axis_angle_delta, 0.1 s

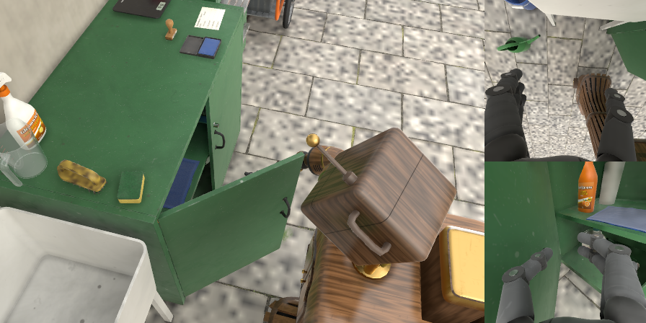R 360 -464 553, 68 71 -19, 72 -69 0, 40, tips 0 -30 145, 23 28 147, 0 28 146, -23 101 131. L 435 369 933, 0 0 -100, 0 -100 0, 126, tips 0 76 145, 23 -74 147, 0 -74 147, -23 -74 147. Camera 256 346 1910, 12 -56 -82, -97 -24 2

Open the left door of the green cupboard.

right position: -0.8 1.7 -0.1; rotation: 0.60 -0.36 -0.71 0.7; gripper: 4.0; thumb: 0.0 0.0 0.0; index: 0.0 0.0 0.0; middle: 0.0 0.0 0.0; ring: 0.0 0.2 -0.2
left position: 0.0 0.0 0.0
